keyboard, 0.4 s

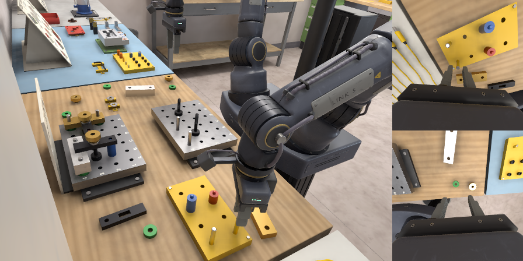R -61 367 1077, 0 100 0, -47 0 88, 50. L 128 456 367, 0 100 0, -1 0 100, 24. Base. Camera 540, 5 57 82, 100 -8 0

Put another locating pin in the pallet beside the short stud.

L> a1 f15
